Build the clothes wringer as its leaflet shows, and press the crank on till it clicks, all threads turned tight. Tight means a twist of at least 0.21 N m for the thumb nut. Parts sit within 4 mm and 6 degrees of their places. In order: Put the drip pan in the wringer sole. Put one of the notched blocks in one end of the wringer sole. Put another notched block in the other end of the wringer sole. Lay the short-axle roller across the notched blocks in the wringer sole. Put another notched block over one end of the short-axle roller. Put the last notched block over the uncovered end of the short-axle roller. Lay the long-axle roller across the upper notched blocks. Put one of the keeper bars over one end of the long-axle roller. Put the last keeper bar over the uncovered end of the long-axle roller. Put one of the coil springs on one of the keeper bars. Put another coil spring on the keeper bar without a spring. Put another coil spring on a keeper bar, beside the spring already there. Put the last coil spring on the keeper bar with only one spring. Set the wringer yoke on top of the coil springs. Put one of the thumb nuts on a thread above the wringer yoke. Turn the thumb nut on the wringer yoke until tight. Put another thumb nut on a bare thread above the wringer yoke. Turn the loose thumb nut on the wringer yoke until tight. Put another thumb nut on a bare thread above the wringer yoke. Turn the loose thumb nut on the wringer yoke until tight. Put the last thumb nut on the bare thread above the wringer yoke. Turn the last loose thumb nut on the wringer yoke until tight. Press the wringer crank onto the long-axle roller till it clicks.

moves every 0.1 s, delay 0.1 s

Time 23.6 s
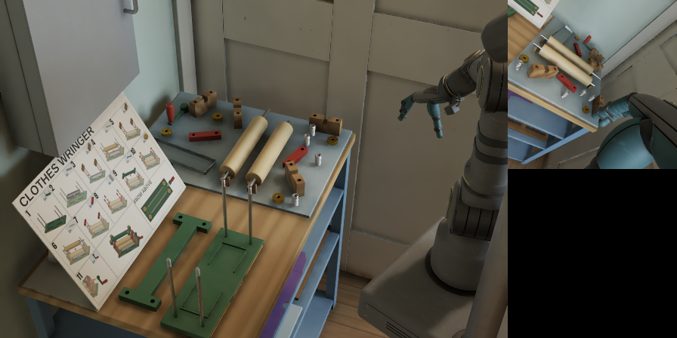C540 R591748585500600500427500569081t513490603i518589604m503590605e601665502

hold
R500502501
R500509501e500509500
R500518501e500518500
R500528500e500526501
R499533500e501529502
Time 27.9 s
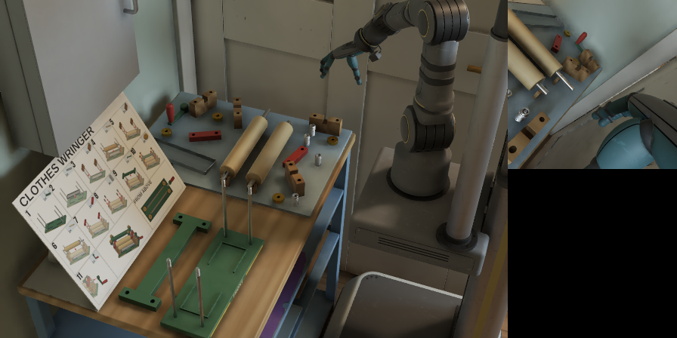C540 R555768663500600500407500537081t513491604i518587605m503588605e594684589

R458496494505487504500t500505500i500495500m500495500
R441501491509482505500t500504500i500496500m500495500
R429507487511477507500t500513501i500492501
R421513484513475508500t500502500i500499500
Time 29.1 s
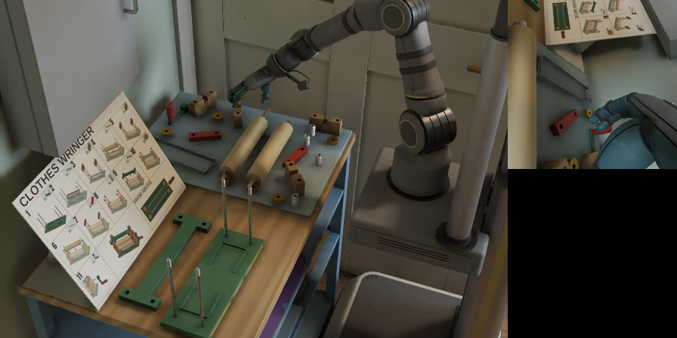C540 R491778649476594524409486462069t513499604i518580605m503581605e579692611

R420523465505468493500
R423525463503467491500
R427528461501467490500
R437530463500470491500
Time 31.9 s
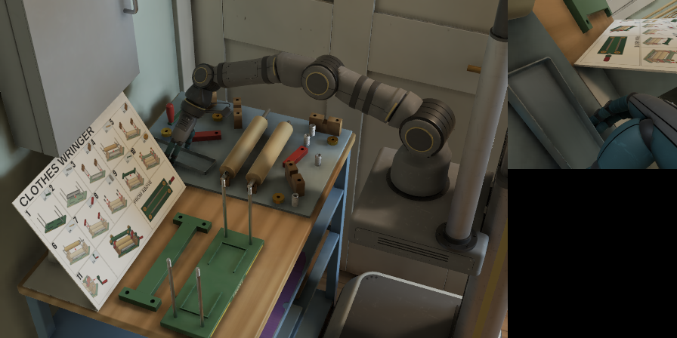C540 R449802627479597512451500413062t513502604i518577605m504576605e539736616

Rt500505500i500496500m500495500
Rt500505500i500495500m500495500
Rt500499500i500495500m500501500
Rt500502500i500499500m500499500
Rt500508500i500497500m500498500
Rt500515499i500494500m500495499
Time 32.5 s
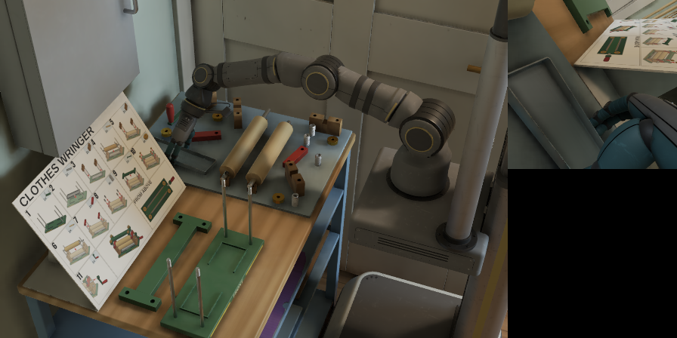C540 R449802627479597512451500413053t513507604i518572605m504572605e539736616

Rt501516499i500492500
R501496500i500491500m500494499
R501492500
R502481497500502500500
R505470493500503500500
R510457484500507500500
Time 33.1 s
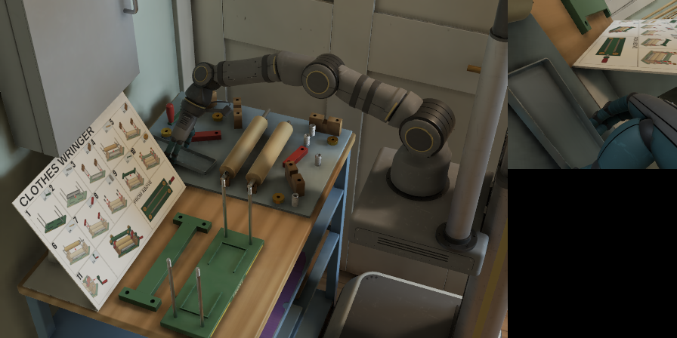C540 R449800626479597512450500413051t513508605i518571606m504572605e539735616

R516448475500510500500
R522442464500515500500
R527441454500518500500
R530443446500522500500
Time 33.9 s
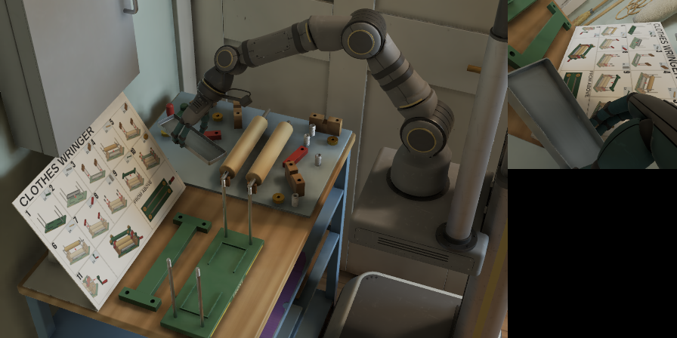C540 R461770603484597518425500434051t513508605i518571606m504572605e559697599

R525451433500527500500
R523457430500528500500
R521464427499529501500
R518475423499531501500
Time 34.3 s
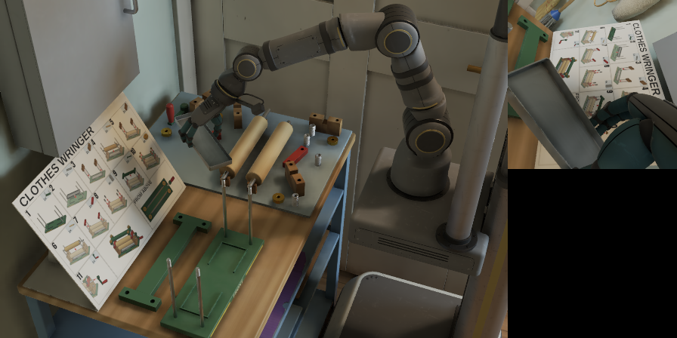C540 R470755583490597522410501457051t513508605i518571606m504572605e572689586

R515484420499533501500
R512491417500534501500
R509496416500534501500
R505501417500533501500
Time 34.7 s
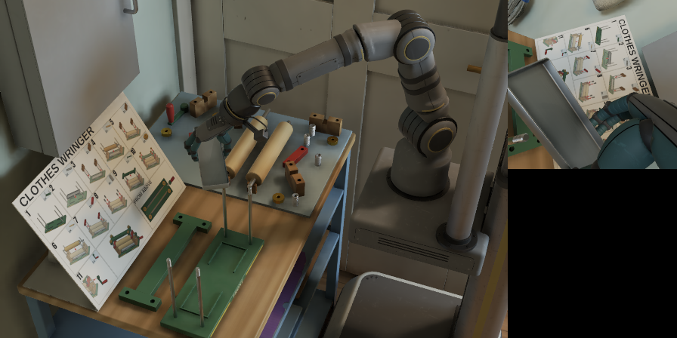C540 R475749559498597524401501488051t513508605i518571606m504572605e575688577

R502507421500532501500
R500519431500528501500
R500534443500523501500
R500552460500516501500
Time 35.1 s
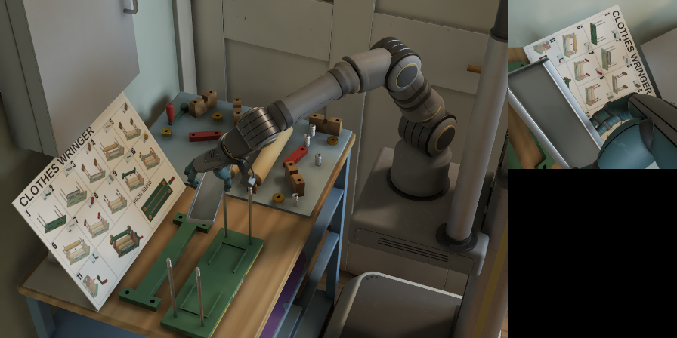C540 R476750534506597524402501522051t513508605i518571606m504572605e565696563

R499566474500510501500
R499577484500506500500
R499581490499504500500
R500577493499503500500
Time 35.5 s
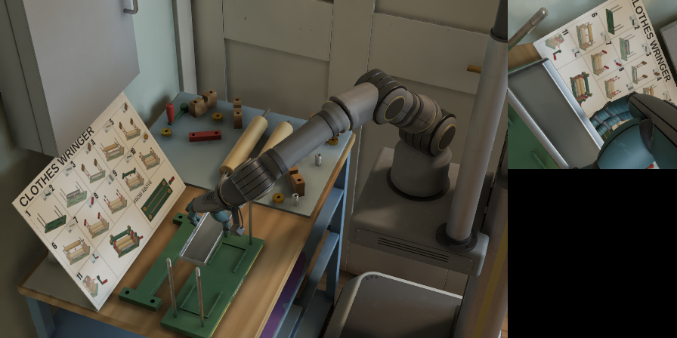C540 R476768523509597523407500536051t513508605i518571606m504572605e559707552

R500568495t499515498
R500552497
R500537498500501500500
R500521500
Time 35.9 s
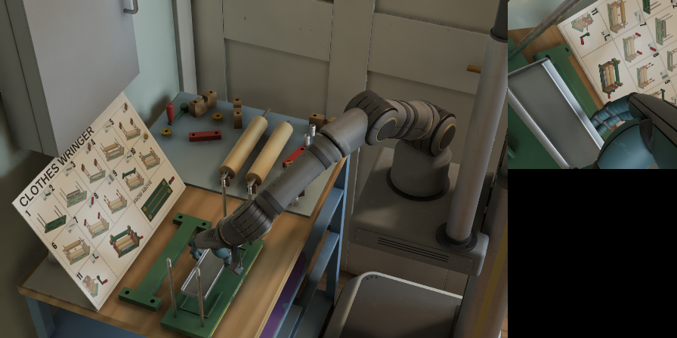C540 R476790521509597522408500539051t512508604i518571606m504572605e555715547

hold
hold
Rt501514499i499491499
hold
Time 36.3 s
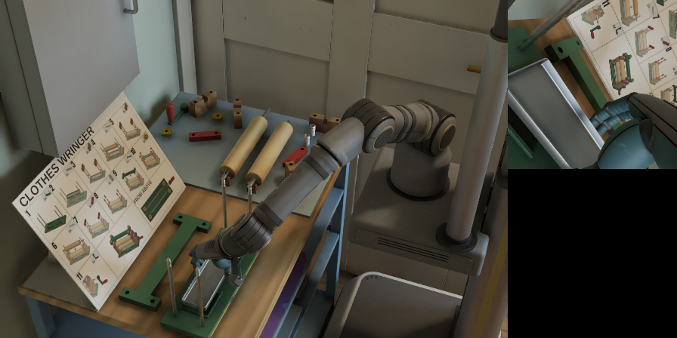C540 R476796521510597522408500539051t512508604i518571606m504572605e554718546

hold
hold
hold
R500498501
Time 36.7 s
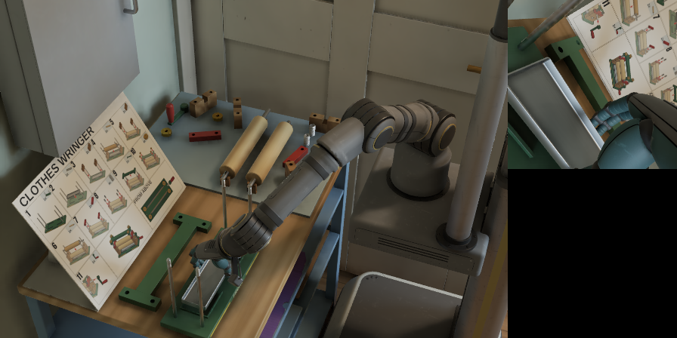C540 R476796521510597522408500539051t512508604i517571605m503572605e554718546

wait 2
R500502502499500500500
R501505502499500499500
R501507502
R501508501
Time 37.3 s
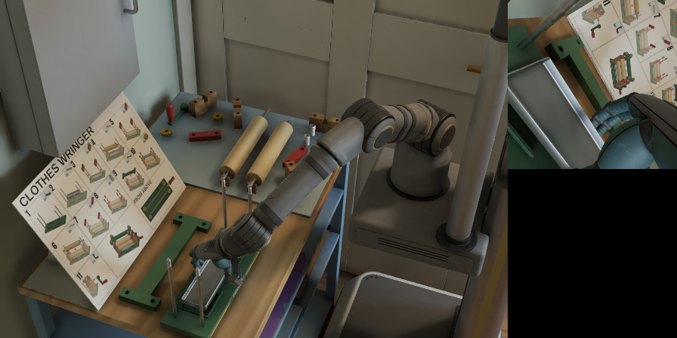C540 R476797521510597522408501539051t512508604i517571605m503572605e554718546

R500508501
R500508500
R500506501
hold
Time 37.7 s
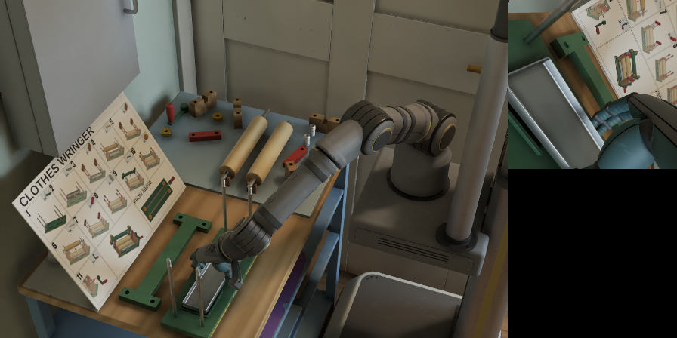C540 R476799521511597522408501539051t512508604i517571605m503572605e554719546

R500501501
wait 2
Rt501511500i500493500m500496500
Rt500504500i500498500m500499500
R500495501t500499500i500501500m500501500
R500490503t500499500i500501500m500501500
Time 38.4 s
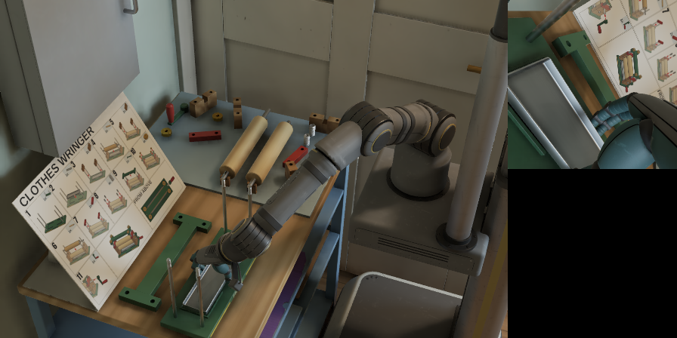C540 R476800521511597522408501539052t513507605i517571605m503572605e554720545

R498480508t500498500i500502500m500502500
R495471517499500500500t500498500i500503500m500503500
R490463531498501501500t500494500i500506500m500506500
R486459545498502501500t500495500i500504500m500504500
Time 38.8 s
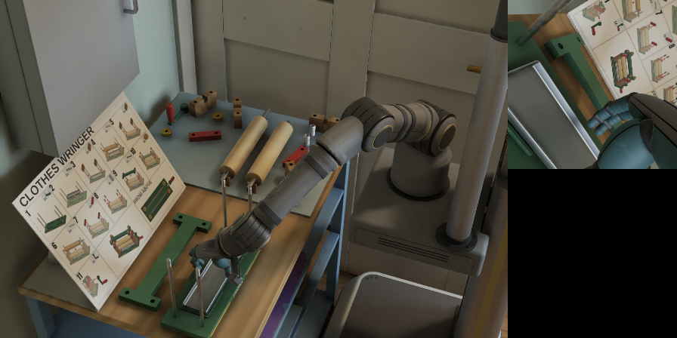C540 R476796522510597522408501539056t512505605i517574605m503574605e554717547

R482459560498504501500t500497500
R480461571498504501500
R479467579497505501500
R479473583497505502500
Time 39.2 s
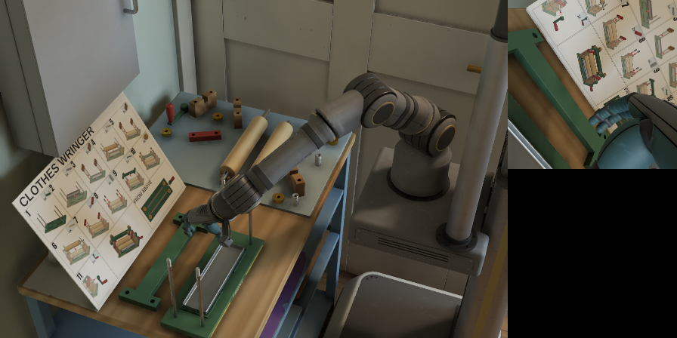C540 R471784538510598519409501542065t512500605i517578605m503578605e555708555

R480482586497505502500
R482489587497505502500
R483496589497505502500
R484500590497505502500
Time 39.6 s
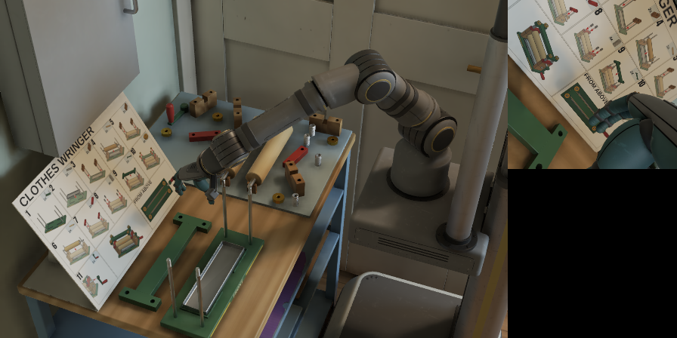C540 R464777563509598515411501546065t512501605i517578605m503578605e556702566

R486504591497505502500
R488505591497505502500
R490506591497505502500
R492505591497506503500
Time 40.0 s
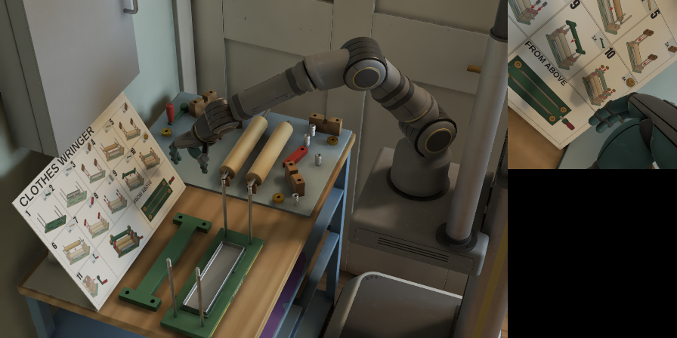C540 R460778590508599512414501551065t512501605i517578605m503578605e553701576

R494506592497506503500
R496506592497506503500
R498506592496505503500
R499506591497505503500
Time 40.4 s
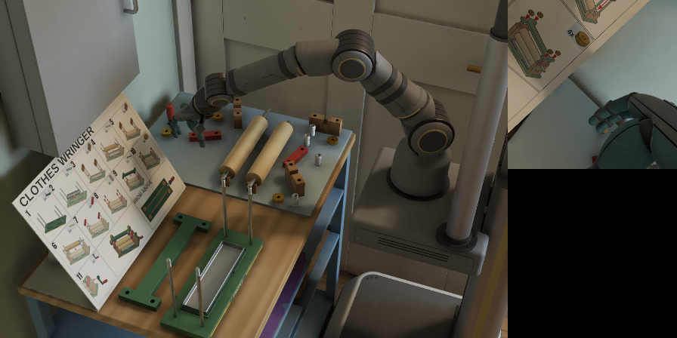C540 R458780617506600508417501556065t512501605i517578605m503578605e550703587

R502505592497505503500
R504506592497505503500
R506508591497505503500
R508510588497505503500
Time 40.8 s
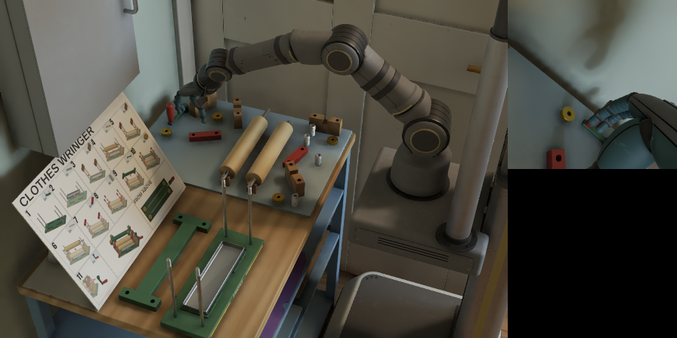C540 R457781645504600504420501560065t512501605i517578605m503578605e547709601

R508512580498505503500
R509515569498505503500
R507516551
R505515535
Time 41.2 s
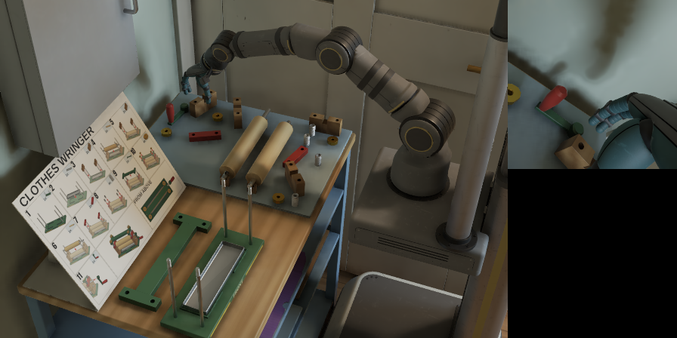C540 R460785670501600501423500564065t512501605i517578605m503578605e546719616

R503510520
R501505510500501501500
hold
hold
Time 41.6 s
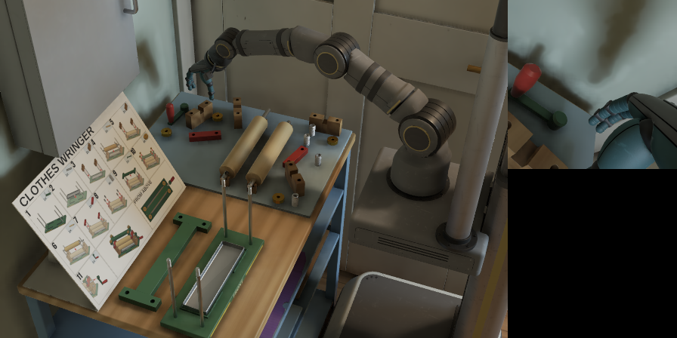C540 R461789679500600500425500566065t512501605i517578605m503578605e546725621

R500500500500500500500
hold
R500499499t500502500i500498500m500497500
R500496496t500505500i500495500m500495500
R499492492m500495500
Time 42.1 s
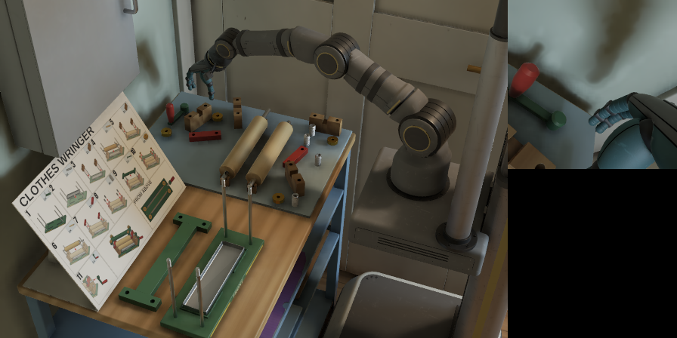C540 R461789679500600500425500566063t512501605i517577605m503577605e546725621

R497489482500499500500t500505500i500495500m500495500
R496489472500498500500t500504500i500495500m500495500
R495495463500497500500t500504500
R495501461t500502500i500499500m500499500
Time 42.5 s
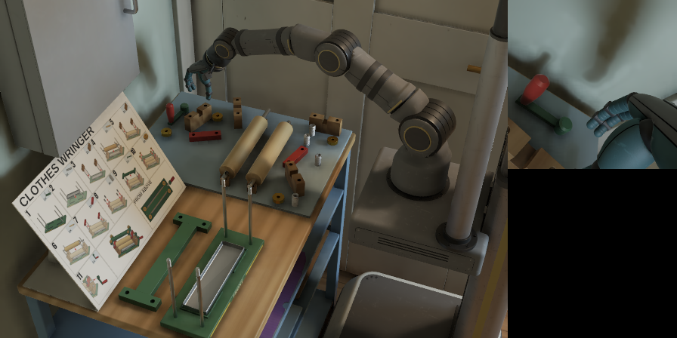C540 R460786673500600500424500565051t513507605i517570605m503570605e546722619

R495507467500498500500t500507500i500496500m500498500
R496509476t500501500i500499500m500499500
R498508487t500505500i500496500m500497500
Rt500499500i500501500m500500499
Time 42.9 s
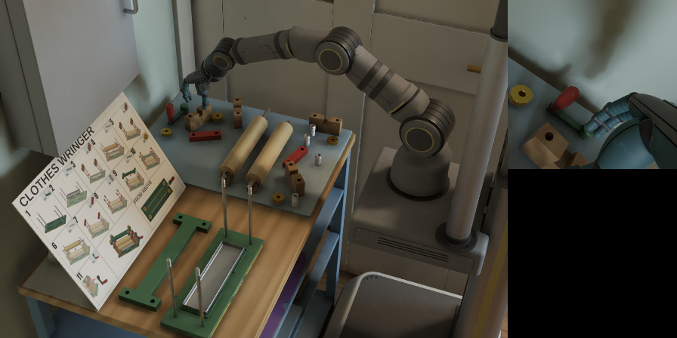C540 R458788664500600500423500564044t513511605i517568605m503568605e546717613

Rm500501500
Rm500501500
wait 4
R500500499
hold
hold
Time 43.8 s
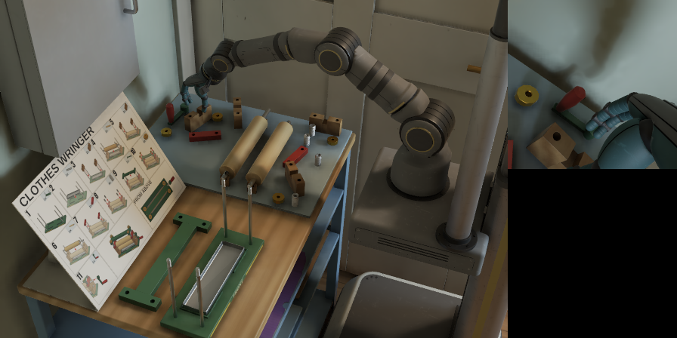C540 R458789663500600500423500563045t512510605i517568605m503569605e546717612

hold
hold
R500505500t500505500i500495500m500495500
R500511500
R500518500t500505500i500495500m500495500
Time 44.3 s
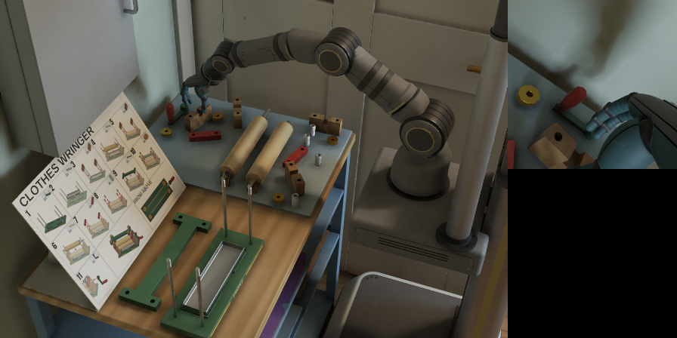C540 R458790662500600500423500563041t513512605i517566605m503566605e545717612

R501521501t500504500i500495500m500495500
R501519501t500504500i500495500m500495500
R501515501t500504500i500495500m500495500
R500509500500499500500t500505500i500494500m500495500
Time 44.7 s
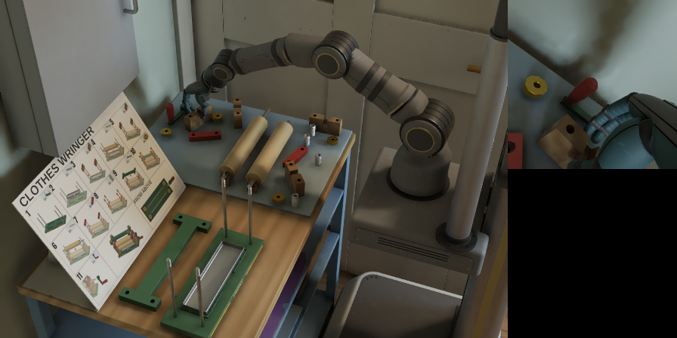C540 R458795662500600500423500563030t513517605i517560605m503560605e544719613

R500505500t500505500i500494500m500495500
Rt500505500i500494500m500495500
Rt500505500i500494500m500495500
Rt500500499i500499500m500495500
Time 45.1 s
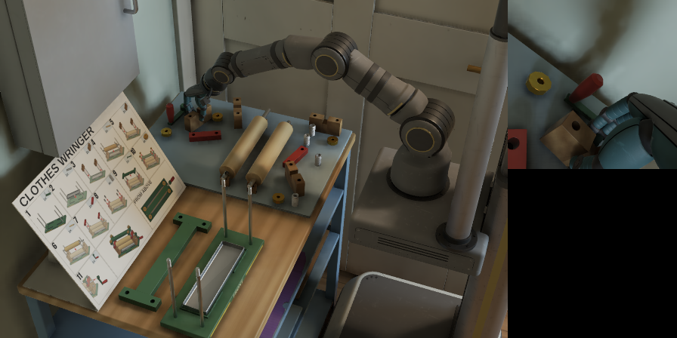C540 R458797662500600500422500563020t513522605i517554606m504554605e544720613

Rt500504499i500497499m500499499
Rt501510498i500494498m500498499
Rt501516496i500491497m500498498
R500496500m500497498
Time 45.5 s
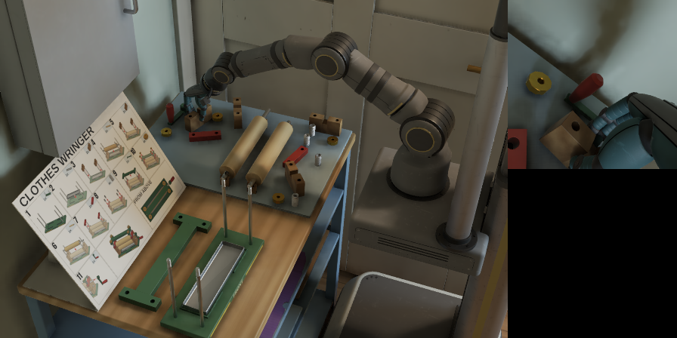C540 R458797662500600500422500563018t513522605i517553606m503553605e544720613

R500492500t501515496i500490497m500495498
R502483498
R504475493
R510466483
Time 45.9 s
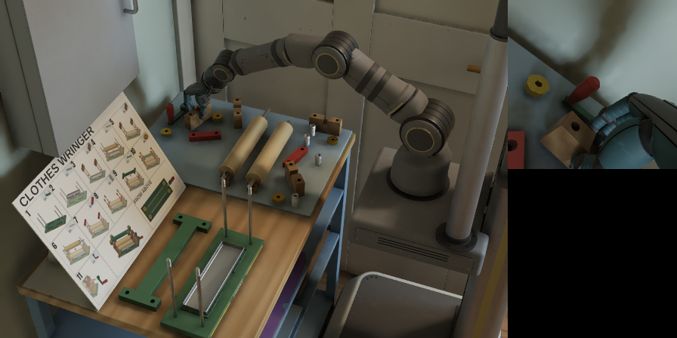C540 R458795662500600500422500563017t513523605i518552606m503553605e544719613

R516461472500499500500
R524459457500497500500
R531461444500495500500
R535463433499491500500
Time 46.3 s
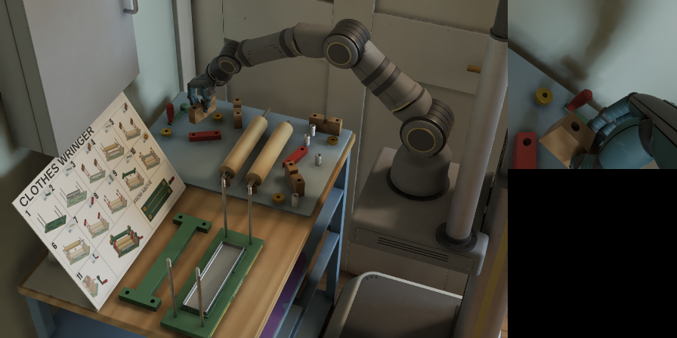C540 R463784653500600500421499562017t513523605i518552606m503553605e549709608

R537466426499488499500
R536468423499484499500
R535469421500480499500
R532469420500476499500
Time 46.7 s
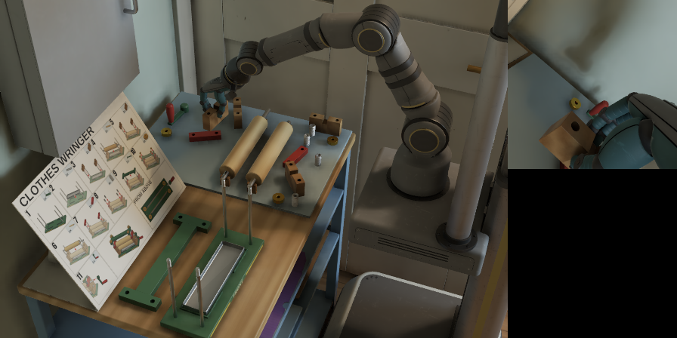C540 R474773631499600500414499551017t513523605i518552606m503553605e563694597

R530468420500472499500
R527468421499468499500
R524469422499465499500
R520470425499462499500
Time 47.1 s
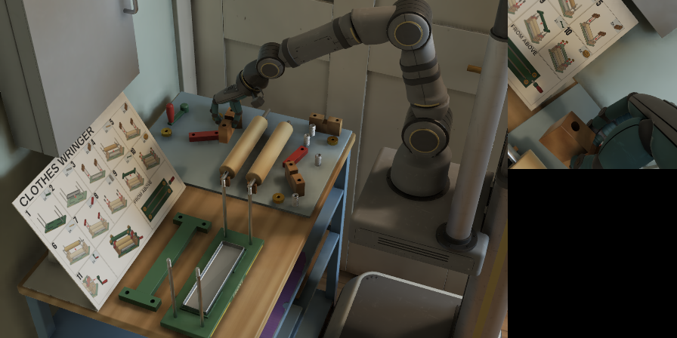C540 R483764607499600500403499525017t513523605i518552606m503553605e578687590

R516471427500460499500
R513472432499459500500
R510473436499459500500
R508474440499459500500t503515496
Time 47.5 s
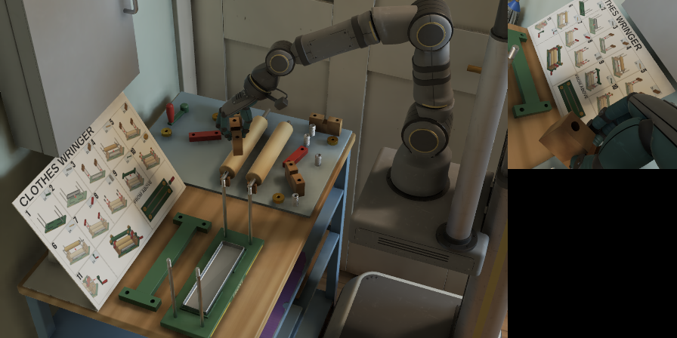C540 R488755585500600501401500485017t513523605i518552606m503553605e587685586

R506476444499458500500
R504477447499458500500
R502480450499458500500
R501485452499459500500
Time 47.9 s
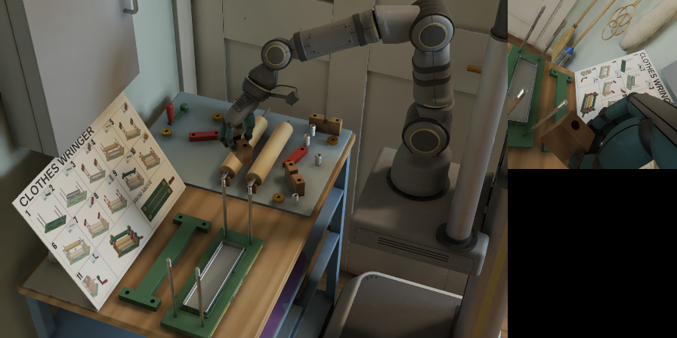C540 R490748568500600501417500445017t514523605i518552606m503553605e587685586

R500491455499460500500
R499499461499464500500
R499506468499470500500
R499511478499478500500
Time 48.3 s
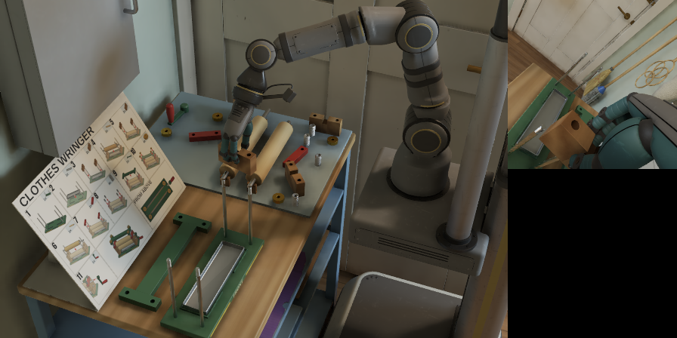C540 R490746555500600500446500416017t514523605i518552606m503553605e579686587

R500511485499485500500
R500508492
hold
hold
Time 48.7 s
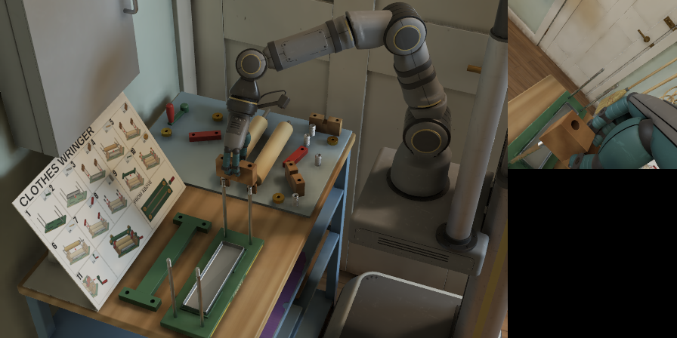C540 R489749550500600500460500408017t514523605i518552606m503553605e573688588

hold
R500500501t500515496i499489497
hold
hold
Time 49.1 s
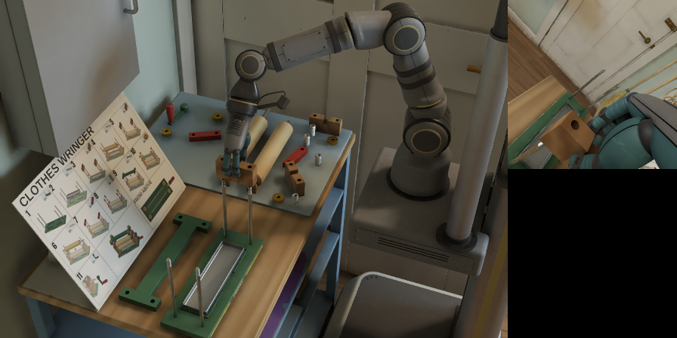C540 R489749549500600499461499408017t513523605i518552606m503553605e573688588

hold
hold
R500499502
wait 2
R499501500500501499500
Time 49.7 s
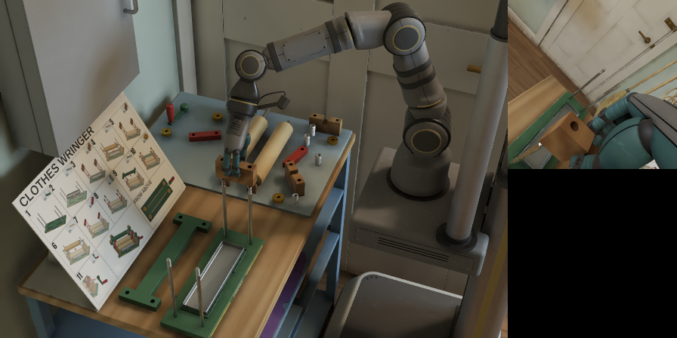C540 R489749550500600499461499408017t513523605i518552606m503553605e573688588

R499503499499501498500
R499505499
R500506500
R500510501
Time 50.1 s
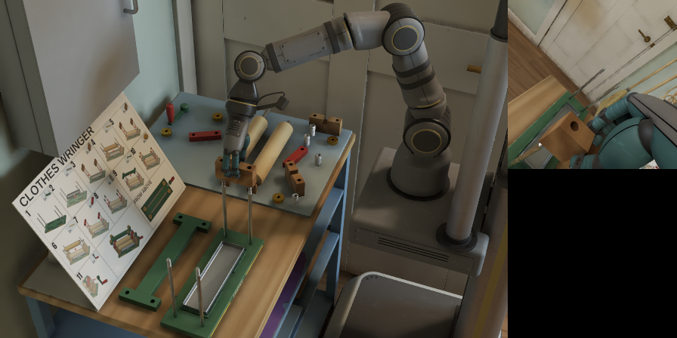C540 R489750549501600499460500408017t513523605i518552606m503553605e572689588

R501512501
R500511501500501500500
hold
hold
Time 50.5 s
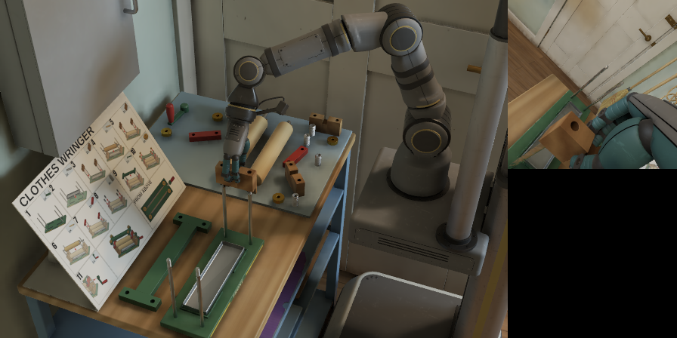C540 R489753549502600499460499408017t513523605i518552606m503553605e572689588

hold
Rt502515496i499489496m501496499
hold
hold
